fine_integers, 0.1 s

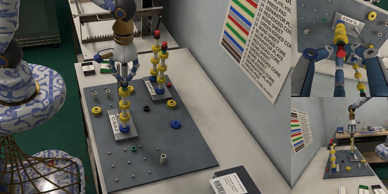R 438 -134 294, 0 0 -100, 12 99 0, 16, tips 0 -12 147, 14 10 146, -16 9 147. Base. Camera 313 -898 913, 19 72 -67, 97 -22 4
43818,-13446,29434,1911,31320,-47,1589,0,-1246,14684,1400,998,14605,-1574,913,14670,0,0,0

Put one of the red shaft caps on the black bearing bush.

43823,-13443,29657,1910,31325,-49,1865,0,-1443,14676,1551,1097,14600,-1609,925,14641,-2,-4,0
